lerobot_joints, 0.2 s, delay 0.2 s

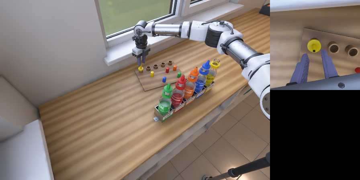R joints 27 89 -97 67 -88 83 -154, 874 74 95, 0 0 -100, 25 -97 0, 27. Torso joints 689. Base. Camera 248 426 661, 59 -28 -76, -47 -88 -4
{"j1.pos": 26.7, "j2.pos": 88.9, "j3.pos": -96.7, "j4.pos": 66.9, "j5.pos": -88.5, "j6.pos": 83.2, "j7.pos": -154.5, "grip.pos": 25, "t1.pos": 689.3, "forward.pos": 0.0, "left.pos": 0.0, "turn_left.pos": 0.0}

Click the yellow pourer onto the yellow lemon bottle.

{"j1.pos": 25.5, "j2.pos": 87.5, "j3.pos": -97.5, "j4.pos": 64.7, "j5.pos": -89.3, "j6.pos": 81.8, "j7.pos": -155.3, "grip.pos": 25, "t1.pos": 689.2, "forward.pos": 0.0, "left.pos": 0.1, "turn_left.pos": 0.0}
